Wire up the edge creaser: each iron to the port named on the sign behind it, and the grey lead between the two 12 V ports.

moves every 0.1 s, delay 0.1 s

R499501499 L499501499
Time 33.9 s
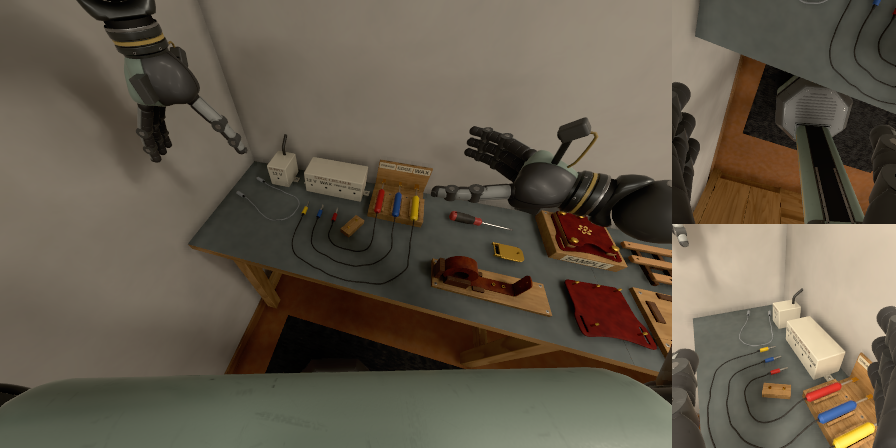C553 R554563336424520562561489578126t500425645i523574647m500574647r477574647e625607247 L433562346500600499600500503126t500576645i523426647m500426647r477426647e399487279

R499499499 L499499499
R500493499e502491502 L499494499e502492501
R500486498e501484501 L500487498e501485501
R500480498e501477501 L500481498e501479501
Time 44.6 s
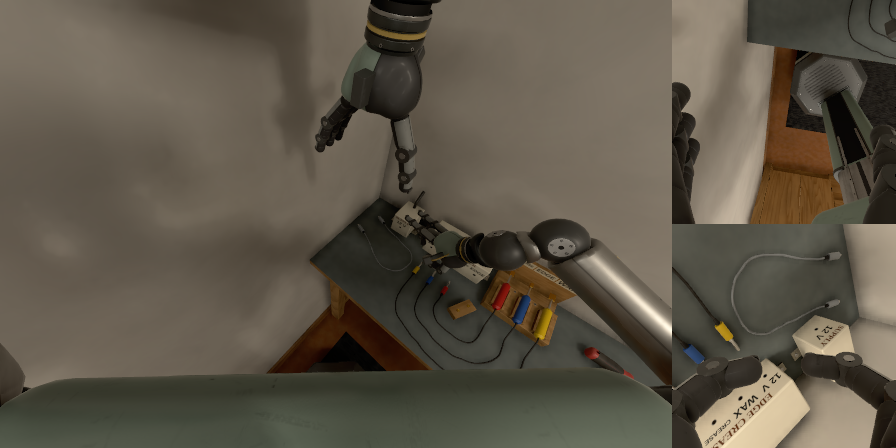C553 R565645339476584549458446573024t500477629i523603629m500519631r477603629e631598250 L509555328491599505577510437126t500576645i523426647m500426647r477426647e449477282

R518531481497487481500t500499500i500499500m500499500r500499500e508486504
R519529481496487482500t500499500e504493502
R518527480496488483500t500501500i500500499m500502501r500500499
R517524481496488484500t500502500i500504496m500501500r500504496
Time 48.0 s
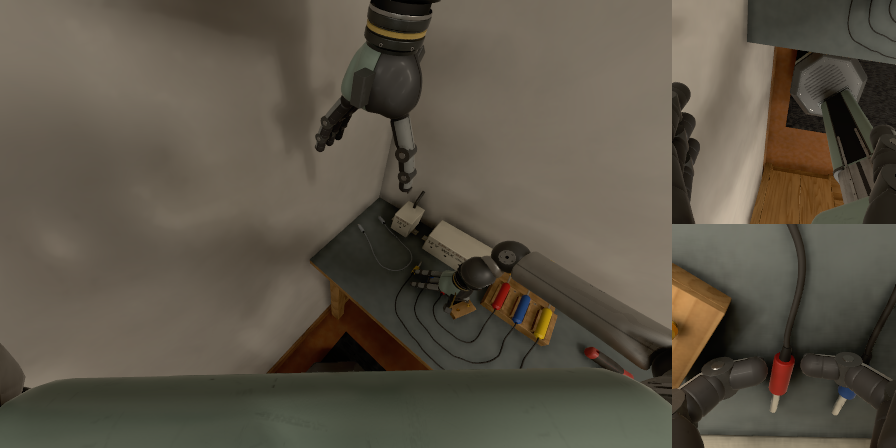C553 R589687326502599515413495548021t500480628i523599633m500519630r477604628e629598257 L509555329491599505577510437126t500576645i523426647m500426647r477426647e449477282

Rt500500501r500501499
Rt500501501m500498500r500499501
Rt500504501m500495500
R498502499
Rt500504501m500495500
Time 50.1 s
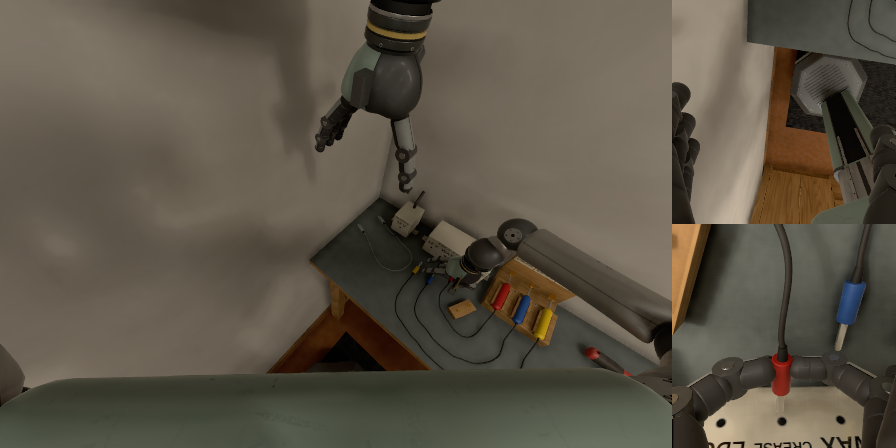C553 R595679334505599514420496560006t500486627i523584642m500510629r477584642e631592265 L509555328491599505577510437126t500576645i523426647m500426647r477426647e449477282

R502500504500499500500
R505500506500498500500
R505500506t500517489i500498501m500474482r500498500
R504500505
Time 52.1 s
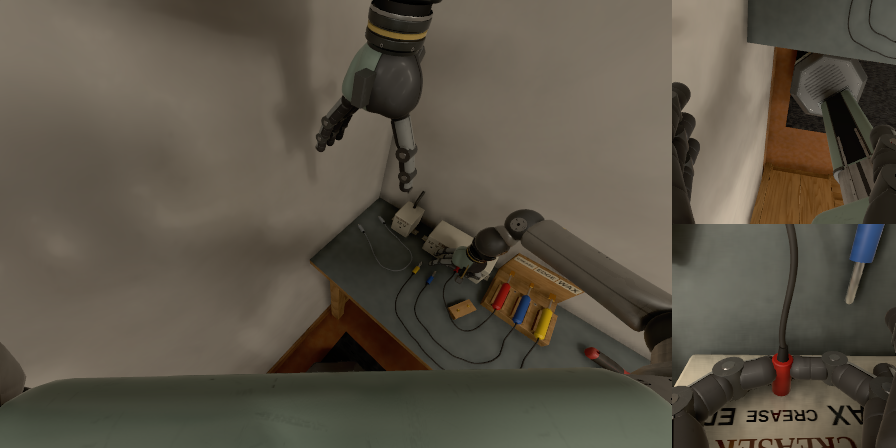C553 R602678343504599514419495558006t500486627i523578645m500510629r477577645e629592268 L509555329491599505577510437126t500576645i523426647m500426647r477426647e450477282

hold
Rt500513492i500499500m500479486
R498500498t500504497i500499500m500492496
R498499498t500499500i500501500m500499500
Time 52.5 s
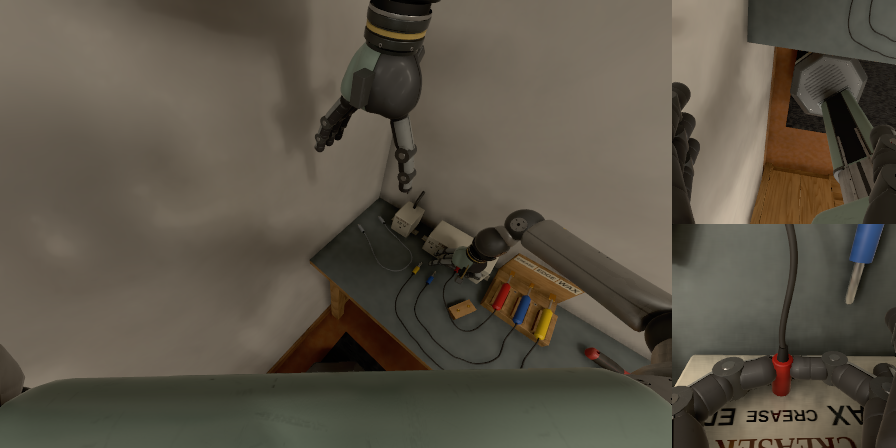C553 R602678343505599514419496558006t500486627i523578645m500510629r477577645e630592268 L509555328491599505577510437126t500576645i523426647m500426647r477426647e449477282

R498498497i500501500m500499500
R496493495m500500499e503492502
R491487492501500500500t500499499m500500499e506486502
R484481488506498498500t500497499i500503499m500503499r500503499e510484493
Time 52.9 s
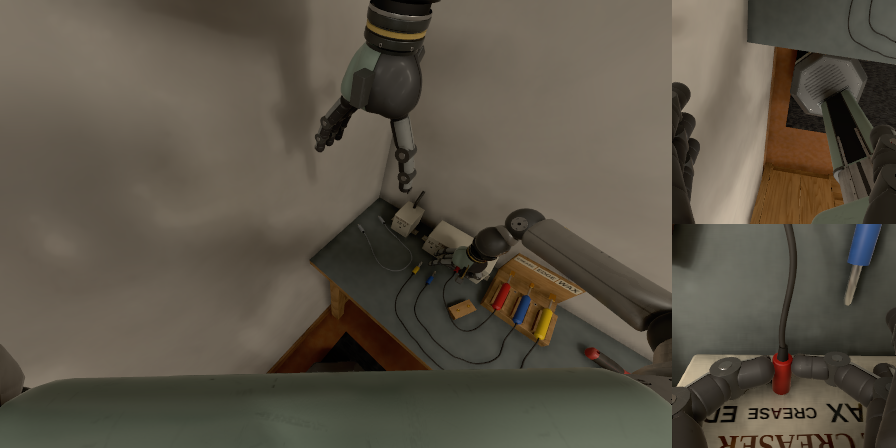C553 R601677342504599514419496558009t500484628i523579645m500512630r477577645e630591268 L509555328491599505577510437126t500576645i523426647m500426647r477426647e449477282

R476480484511496497500t500495501i500510495m500507501r500510495e513484484
R468485480515495496500i500514492r500514493
R462494478517495495500i500513492m500505501r500514492
R462505480517495495500i500512492r500513492
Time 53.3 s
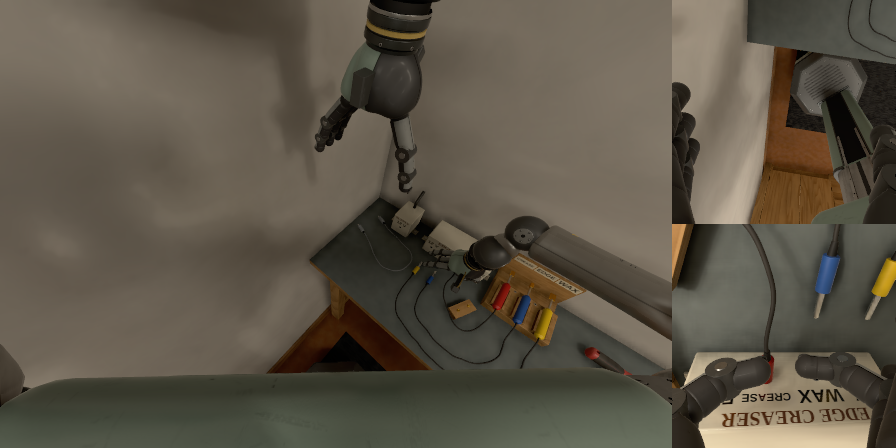C553 R592669336508596528416491553017t500481628i523586641m500516630r477585641e635584263 L509555328491599505577510437126t500576645i523426647m500426647r477426647e449477282

R467512484515495495500i500511492r500511492
R477515488511496496500i500508493r500509493e499508481
R487515492508498497500
R495511496505499498500i500504497
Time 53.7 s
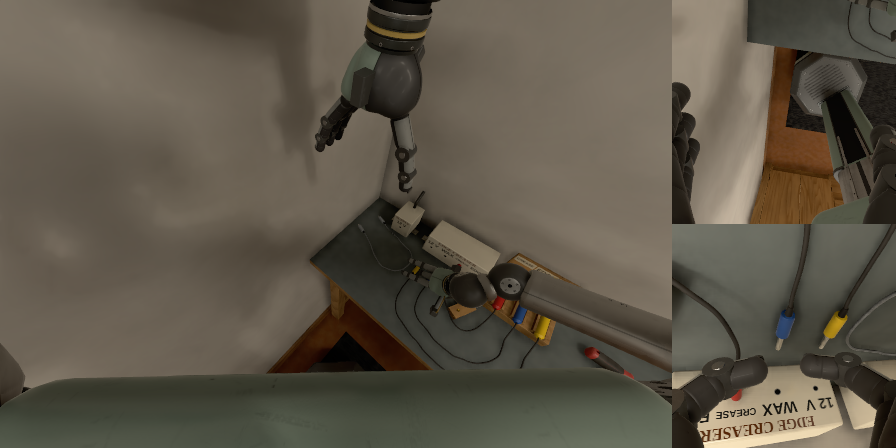C553 R579673330511587548412487545021t500480628i523600632m500519630r477599632e635588255 L509555329491599505577510437126t500576645i523426647m500426647r477426647e449477282

Ri500502498
R500501500i500504496r500501499
Ri500502498
hold
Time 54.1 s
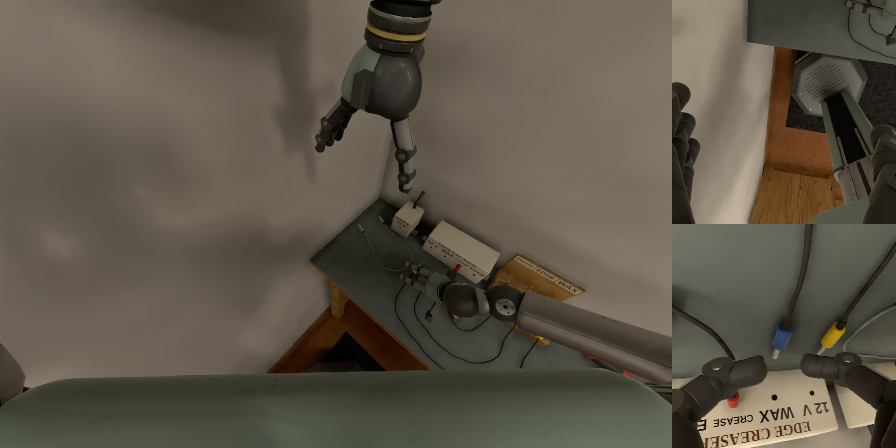C553 R577676330512584552411486543021t500479628i523601631m500519630r477602630e635589253 L509555329491599505577510437126t500576645i523426647m500426647r477426647e449477282

R498502503496500501500
R499505507492499502500
R500507510487500504500e488517522
R501511512482500505500e483519532
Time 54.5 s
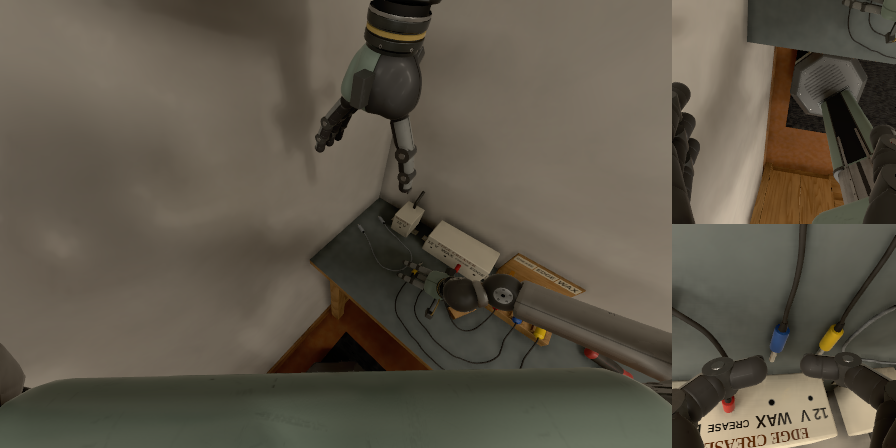C553 R577677331511587548411487543021t500479628i523603629m500519630r477602629e634591255 L509555329491599505577510437126t500576645i523426647m500426647r477426647e449477283

R502512513480500505500e480516538
R502515510480500504500e480514535
R501517505484501503500e482512527
R499515501
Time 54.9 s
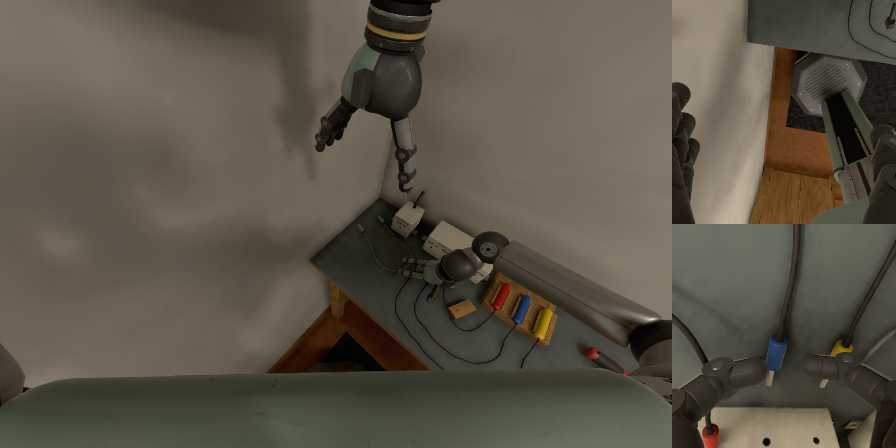C553 R578682335504598522412494546021t500479628i523603629m500519630r477602629e626598268 L509555328491599505577510437126t500576645i523426647m500426647r477426647e449477282

R499512499498500500500
hold
R499502499500500500500
R499501500
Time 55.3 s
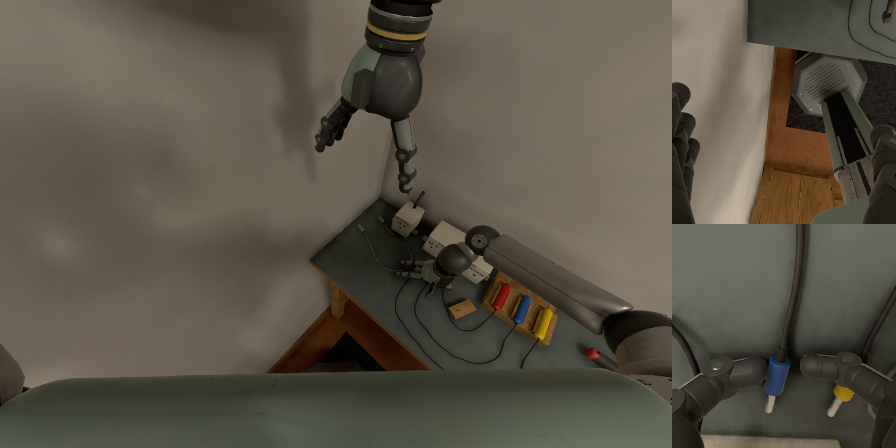C553 R579687335503599514412496547021t500480628i523603629m500519630r477602629e623601271 L509555328491599505577510437126t500576645i523426647m500426647r477426647e449477282

Rt500500501
Rt500502501m500498501
R499501500t500504501m500496501
R500501501m500495500
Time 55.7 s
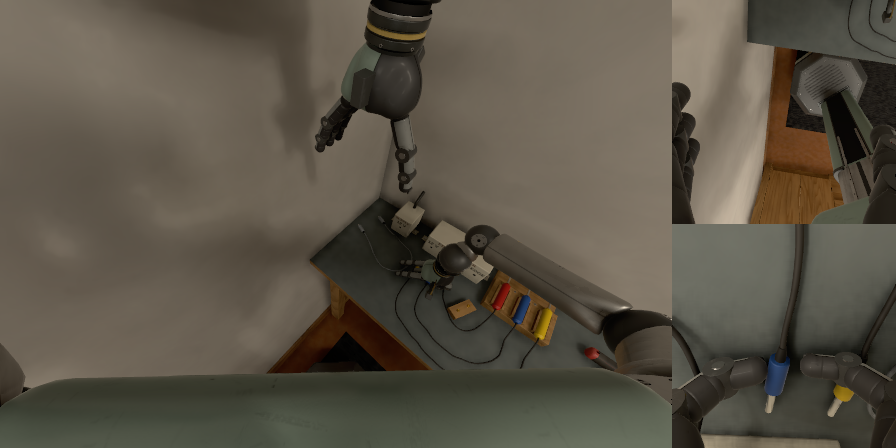C553 R579687336503599514412496547021t500480628i523603629m500519630r477602629e623601271 L509555328491599505577510437126t500576645i523426647m500426647r477426647e449477282

Rt500504501m500495500
R499501500m500495500
Rt500503500m500495500
Rt500503498i500499501m500492496r500499501
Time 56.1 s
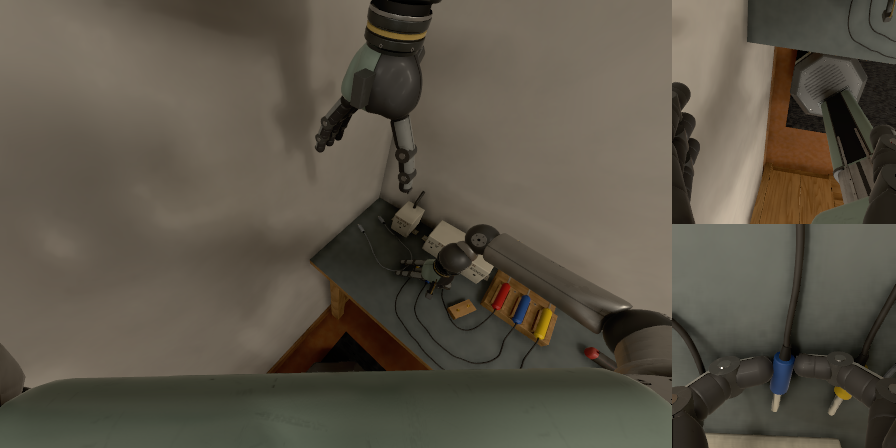C553 R579687336503599514412496547012t500484629i523603629m500514631r477602629e623601271 L509555328491599505577510437126t500576645i523426647m500426647r477426647e449477282

Rt500511493i500494505m500481487r500495505
R499499499t500518488m500472478r500494505
R501490498t500518488i500494505m500473478r500494505
R505479496502501500500t500518488i500494505m500474480r500492506e511482502
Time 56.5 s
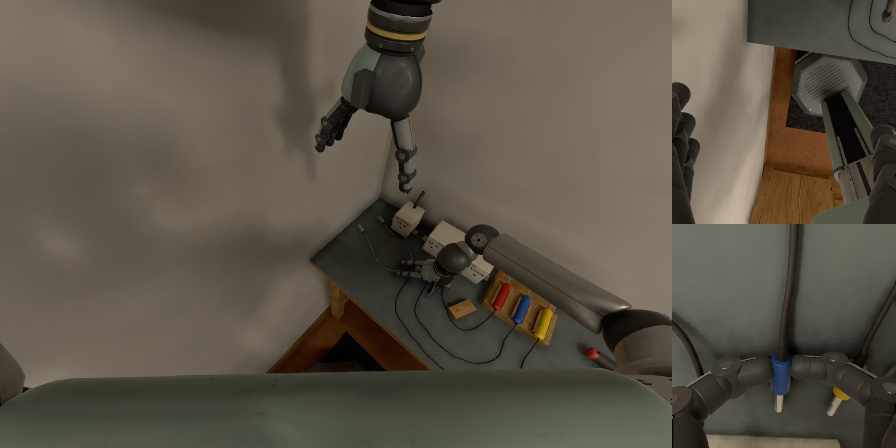C553 R579687336503599514412496547007t500485628i523599632m500510629r477599632e623601271 L509555328491599505577510437126t500576645i523426647m500426647r477426647e449477282

R512470491505503499500i500494505m500474480r500495504e521471494
R521469484506505498500i500493505m500473480
R532477477504506498500i500493504r500499501
R539489476501506500500
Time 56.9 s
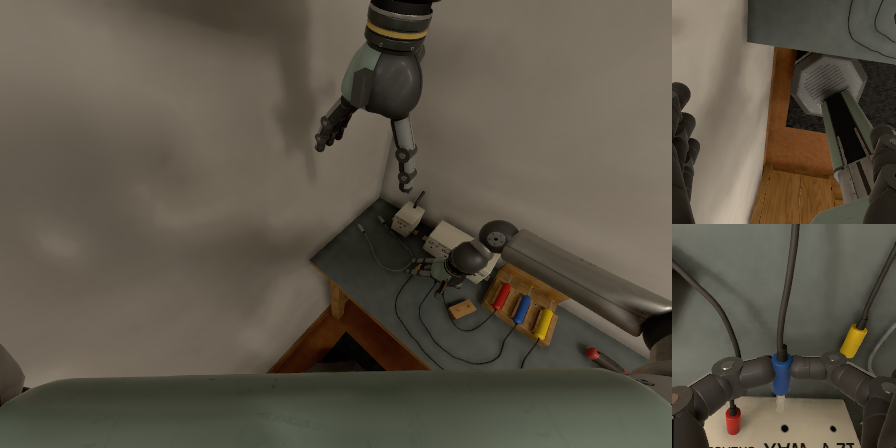C553 R584675332505598520414494551006t500486628i523593637m500510629r477590639e631590267 L509555328491599505577510437126t500576645i523426647m500426647r477426647e449477282

R541504480496506502500t500518488i500494503
R536514487493506503500i500493504
R526516497
R515514504i500493503
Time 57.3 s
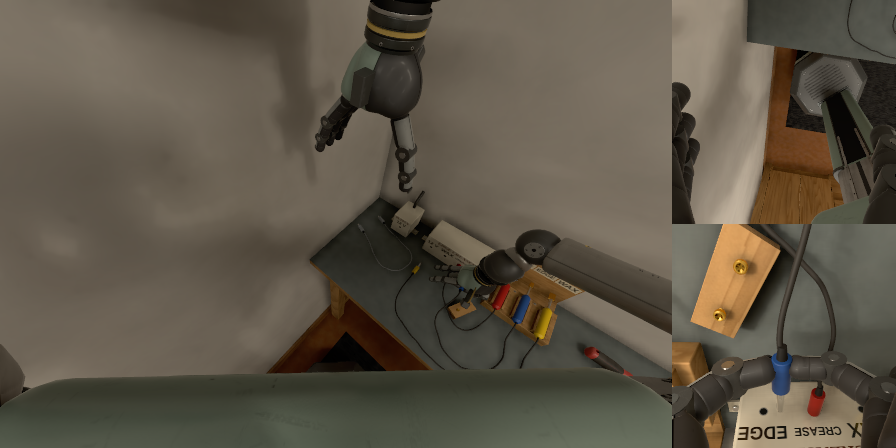C553 R601675325505599515419495559006t500486628i523585642m500510629r477588640e638579259 L509555329491599505577510437126t500576645i523426647m500426647r477426647e449477282

hold
R500502499
R499500498
hold
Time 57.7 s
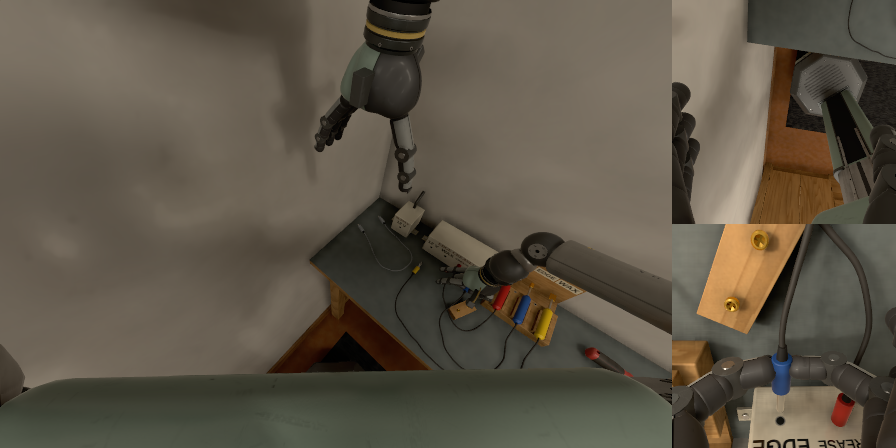C553 R605678326505599514419495559006t500486628i523578645m500510629r477588641e638579258 L509555328491599505577510437126t500576645i523426647m500426647r477426647e449477282

R500501500
R503500504
R505500507
R505500506
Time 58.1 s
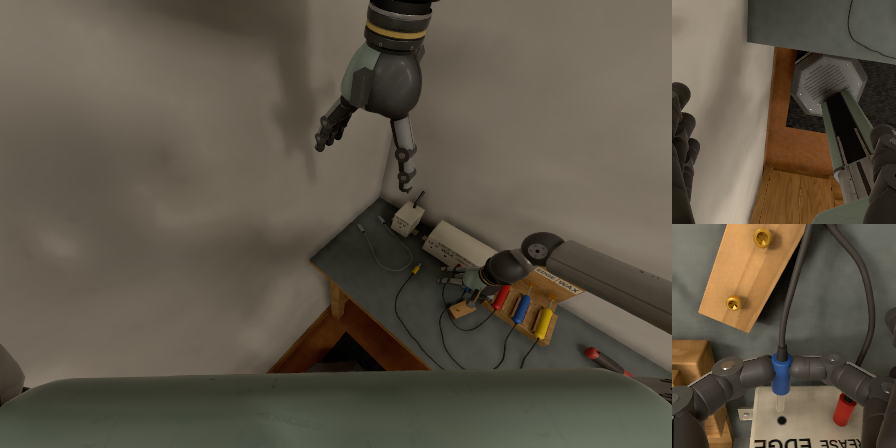C553 R605679326505599514419495559006t500486628i523578645m500510629r477588641e638579259 L509555328491599505577510437126t500576645i523426647m500426647r477426647e449477282

R504500505
R505500505
R506500506
R507500507
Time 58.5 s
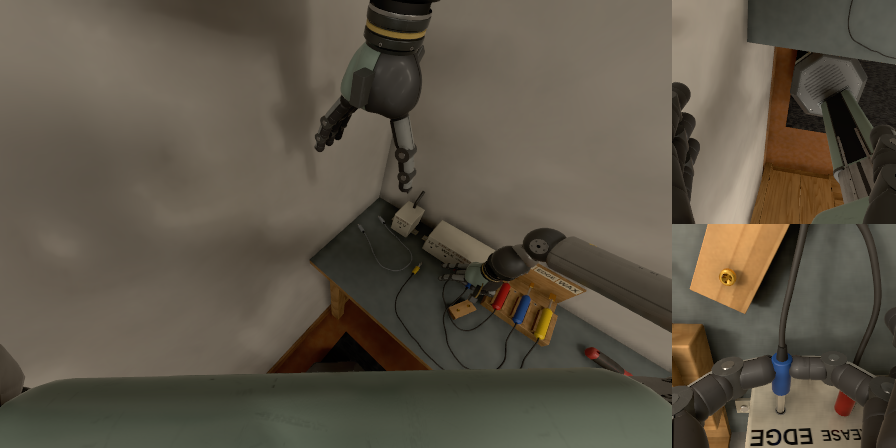C553 R608678329505599514419495559006t500486628i523578645m500510629r477588641e637580259 L509555328491599505577510437126t500576645i523426647m500426647r477426647e449477282

R507500508
R509500510
R510501511
R512500512
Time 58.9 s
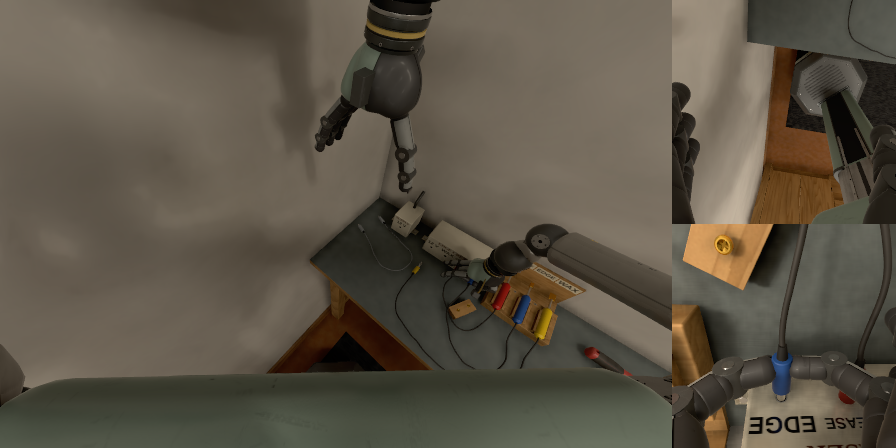C553 R611678332504599514419495559006t500486628i523578645m500510629r477588641e637581261 L509555328491599505577510437126t500576645i523426647m500426647r477426647e449477282

R514500514
R511501511500500499500
hold
hold
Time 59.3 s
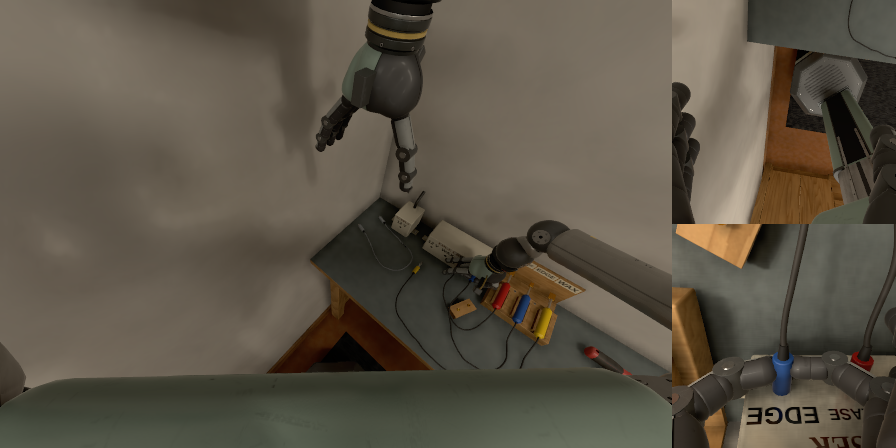C553 R613678335504599513419496558006t500486627i523578645m500510629r477588641e637582263 L509555329491599505577510437126t500576645i523426647m500426647r477426647e450477283

R502500501
R498500497501501500500
R497501496
hold
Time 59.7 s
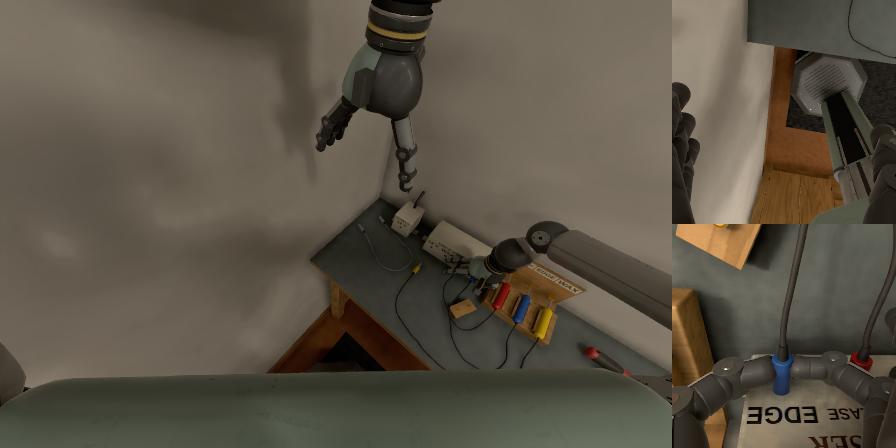C553 R612678335505599514419496559006t500486628i523578645m500510629r477588641e637581262 L509555329491599505577510437126t500576645i523426647m500426647r477426647e450477283

hold
hold
R498500497t500513492m500478486
Rt500505497m500491496r500501500
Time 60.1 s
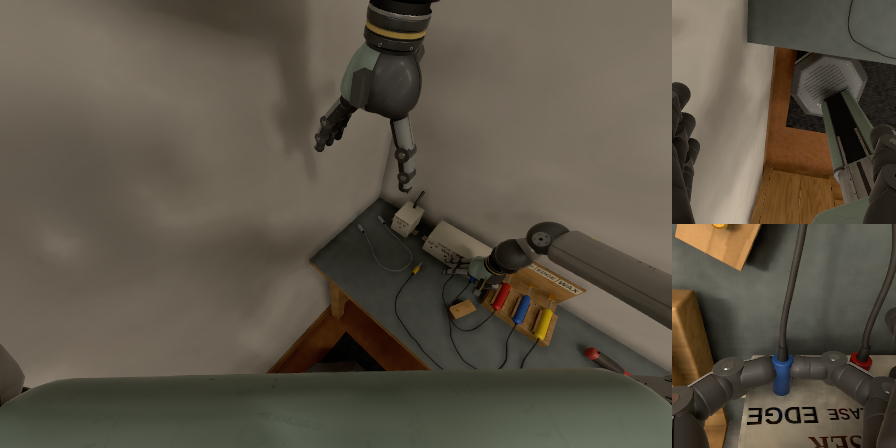C553 R612678334505599514419495559006t500486628i523578645m500510629r477588641e637581261 L509555328491599505577510437126t500576645i523426647m500426647r477426647e449477282

R498499497t500500499m500499500
R497498497t500500499m500500499
R494492495t500500499m500500499
R487485494t500499499m500500499r500499501
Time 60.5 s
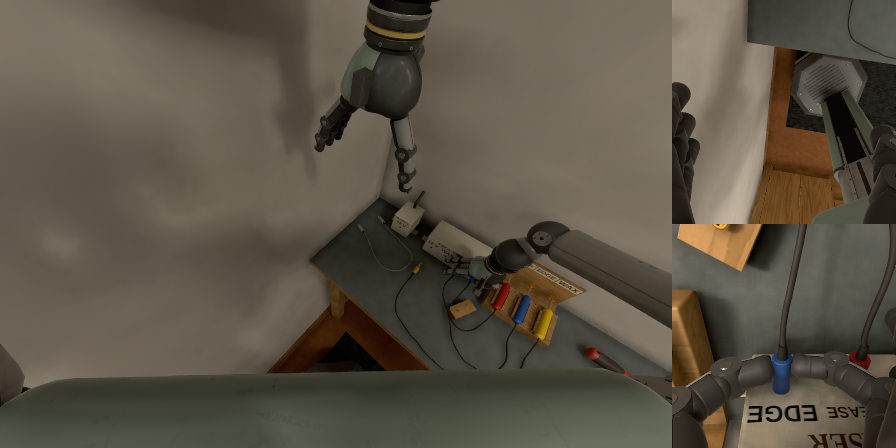C553 R612678334505599514419495559010t500484628i523578645m500512631r477588640e637580261 L509555328491599505577510437126t500576645i523426647m500426647r477426647e449477282

R476478496504498500500t500497500i500502499m500503500r500499501
R465477498508497499500t500494500i500511495m500507500r500506496
R456481501512496498500t500496501i500514492m500507501r500508494
R450488503514496498500t500497501i500517490r500506495
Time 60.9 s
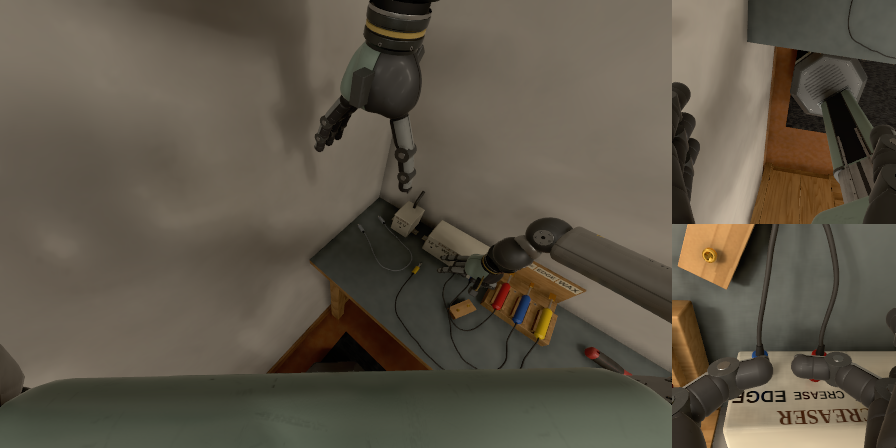C553 R603669332505598520418493557013t500482628i523580644m500514630r477589640e638578260 L509555328491599505577510437126t500576645i523426647m500426647r477426647e449477282

R450497505514496499500i500513491r500509493
R450505508514495498500i500511492r500508493
R453513508513495498500r500509493
R458518507513496498500i500504496r500507494
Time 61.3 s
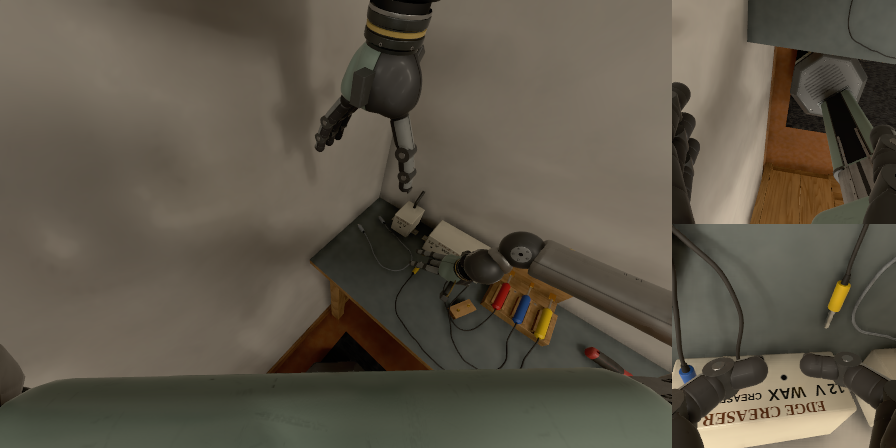C553 R582667336506592540414484549021t500480628i523598633m500518631r477596635e635585261 L509555328491599505577510437126t500576645i523426647m500426647r477426647e449477282

R471519504510497498500i500502498r500506494
R483517501507498498500r500504496
R493511500
Rr500502498
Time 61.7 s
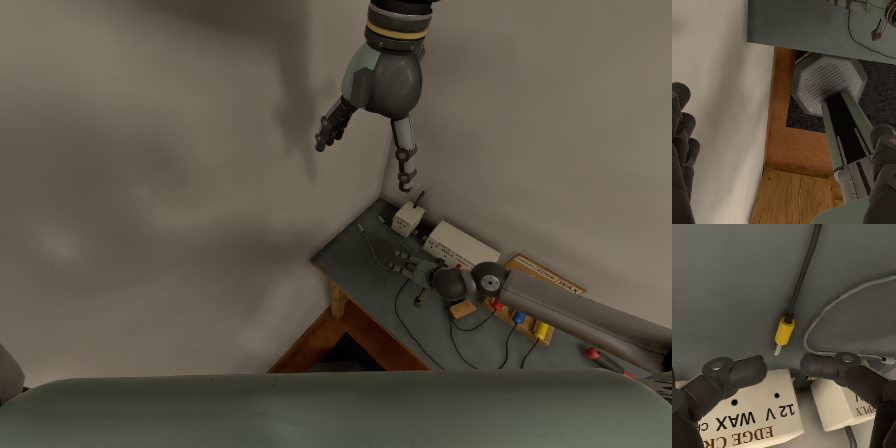C553 R569674339506585553411480542021t500479629i523602630m500519631r477600631e631595259 L509555328491599505577510437126t500576645i523426647m500426647r477426647e449477282

R500501500501500500500i500501500
Rr500503498
hold
Rr500504497
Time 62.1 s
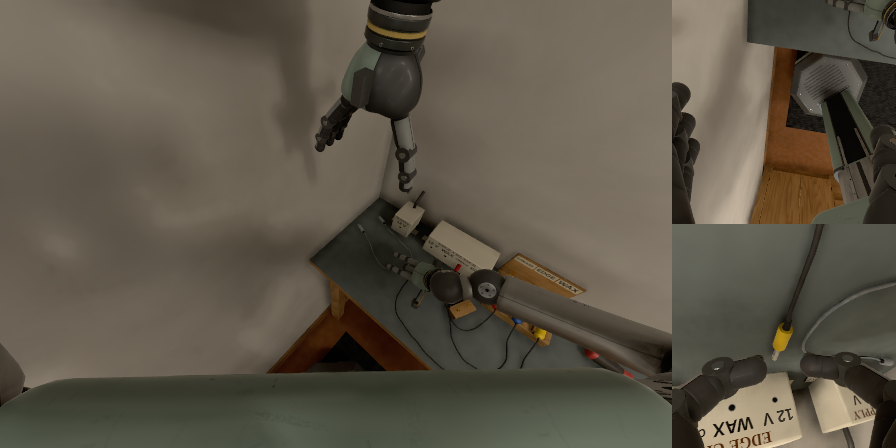C553 R568676339506584554411480542021t500479629i523603629m500519631r477600632e631595259 L509555328491599505577510437126t500576645i523426647m500426647r477426647e449477282

R498502502496500501500r500502498
R498505506492499501500e490508517
R499507510487500501500e484511529
R500509512483500501500r500502498e478513537
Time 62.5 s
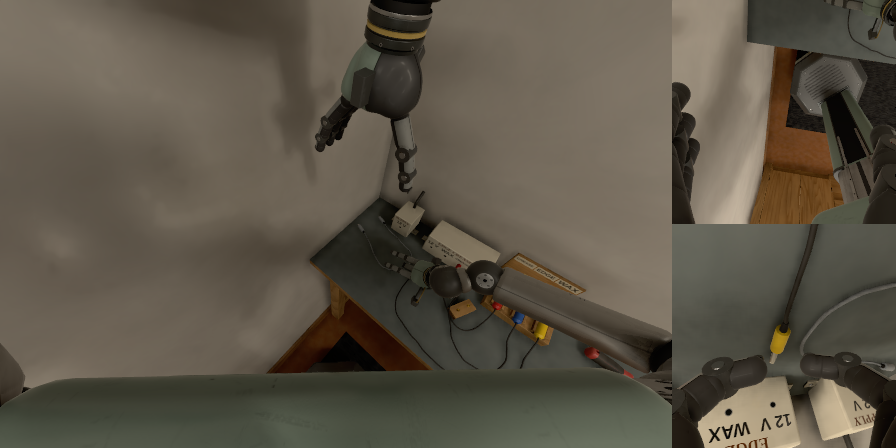C553 R568676340505587549411481542021t500479629i523603629m500519631r477601630e629597262 L509555328491599505577510437126t500576645i523426647m500426647r477426647e449477282

R500511513480501502500e475510543
R500513511479501502500e475504545
R500514506484500501500e481498535
R500515502490500500500e488496523
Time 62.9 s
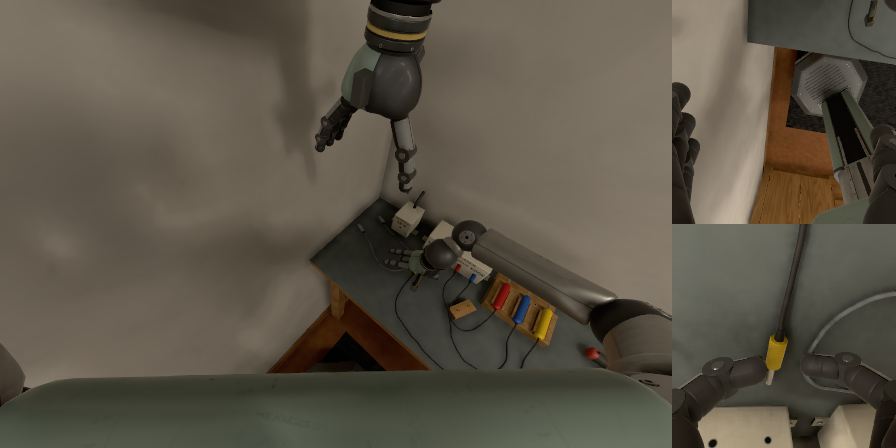C553 R568681344503597524412491547021t500479629i523603629m500519631r477600631e619601278 L509555328491599505577510437126t500576645i523426647m500426647r477426647e449477282

R500513500e495496513
R500509499499500500500e498497507
R500505498e500498503
hold
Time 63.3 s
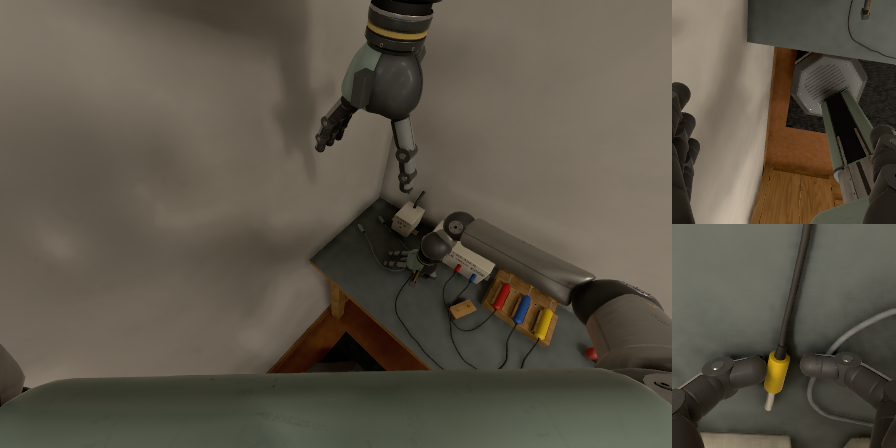C553 R568686345503599514412496548021t500479629i523603629m500519631r477601631e617599284 L509555328491599505577510437126t500576645i523426647m500426647r477426647e449477282

hold
Rt500499501
hold
Rt500501501m500498500r500502498
R499501500t500504501m500495500
hold
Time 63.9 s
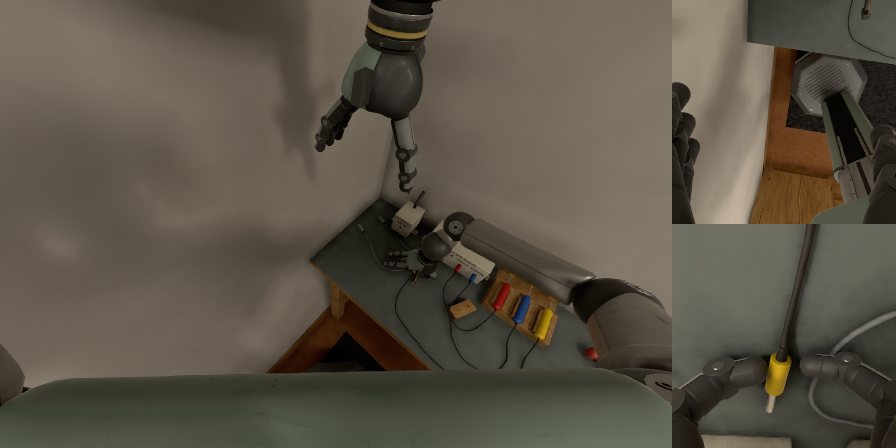C553 R569686345503599514412496548021t500480628i523603629m500518631r477601631e617599284 L509555328491599505577510437126t500576645i523426647m500426647r477426647e449477282

R498500500t500504501m500495500
Rt500503500m500495500
Rt500503500m500495500
Rt500502498i500499501m500494497
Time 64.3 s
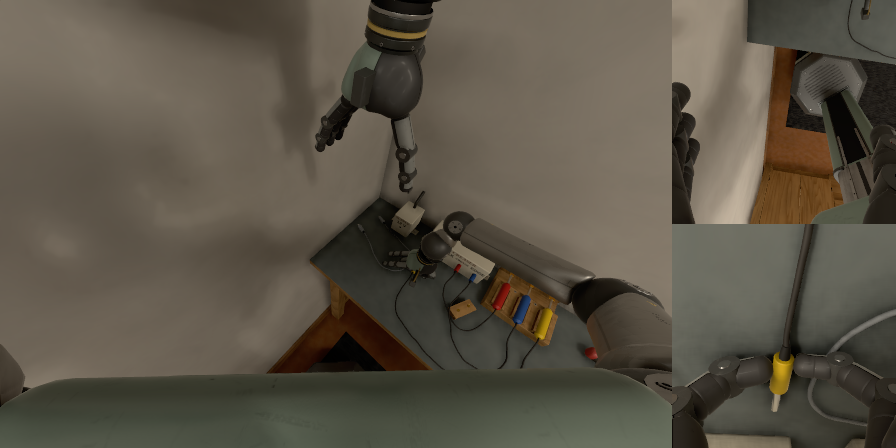C553 R568686345503599514412496548012t500484629i523603629m500513631r477600632e617599284 L509555328491599505577510437126t500576645i523426647m500426647r477426647e449477282

Rt500509494i500496504m500484489r500499500
R500499499t500515489i500494505m500475480r500497503
R500492499t500517488i500494505m500474479r500494505
R502483498500501500500t500518488i500492506m500474481r500494504e505488505
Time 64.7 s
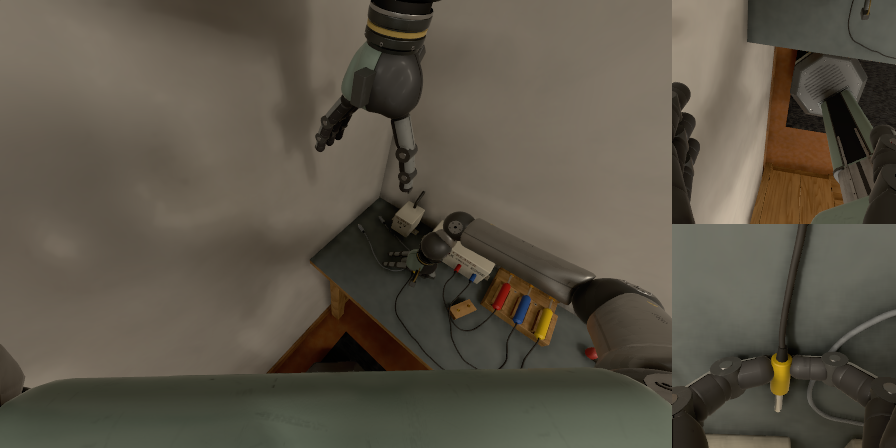C553 R568686345503599514412495548007t500485628i523600632m500510629r477597634e617599284 L509555328491599505577510437126t500576645i523426647m500426647r477426647e449477282

R510474495500504500500t500518489i500494504m500475482r500494504e513476505
R519470493500507500500i500496503e520467501
R530483491500508500500r500494504e521468494
R535500492500507500500r500493504e519478487
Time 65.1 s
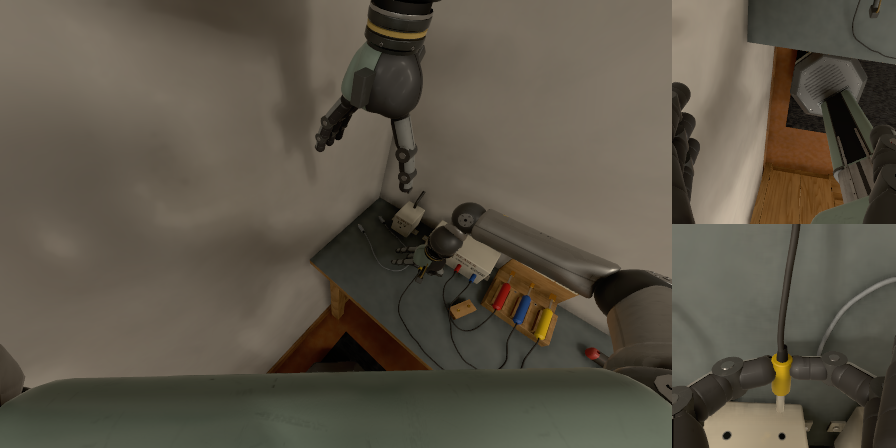C553 R573676343504599515415495553006t500486628i523588641m500510629r477591639e622590285 L509555328491599505577510437126t500576645i523426647m500426647r477426647e449477282

R528510498500505500500e510490491
R518511505500503500500
R507507505m500474481r500496502
hold
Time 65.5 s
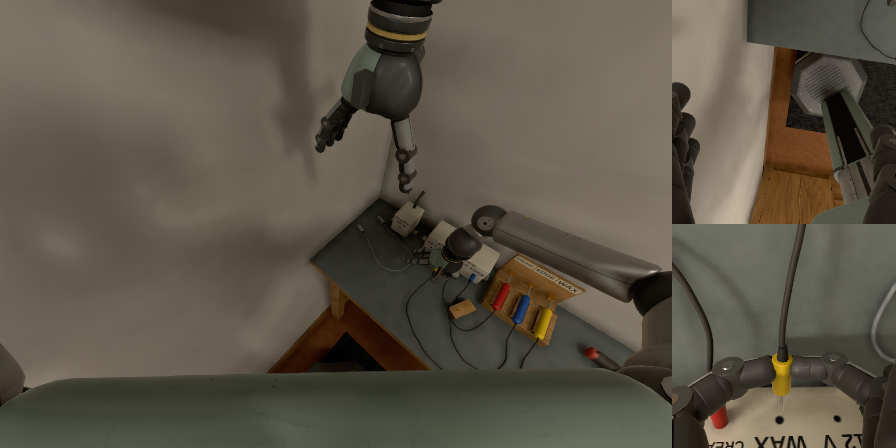C553 R584678343504599514420495559006t500486628i523589640m500510629r477584643e627585281 L509555328491599505577510437126t500576645i523426647m500426647r477426647e449477282

hold
Ri500499500r500497501
hold
hold
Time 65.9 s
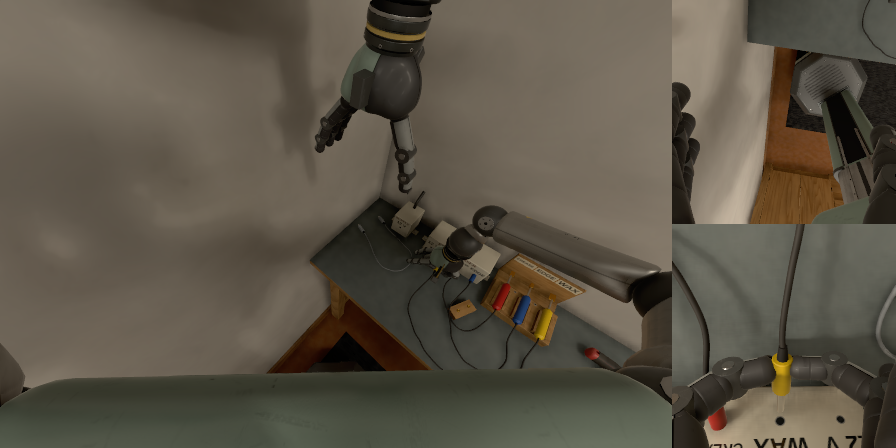C553 R585679343504599514420495559006t500486628i523589640m500510629r477581644e627585281 L509555328491599505577510437126t500576645i523426647m500426647r477426647e449477282

R502500503i500496502r500498501
R505500506500499499500i500494503
R505500506
R504500505i500495503
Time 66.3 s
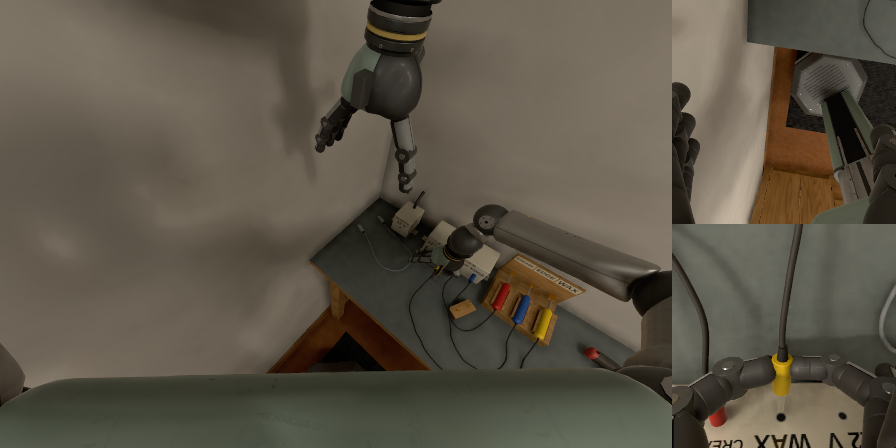C553 R587679345505599514419496559006t500486628i523584642m500510629r477578645e627585281 L509555328491599505577510437126t500576645i523426647m500426647r477426647e449477282

R504500505i500495502m500474482
R505500506
R506500507
R507500508
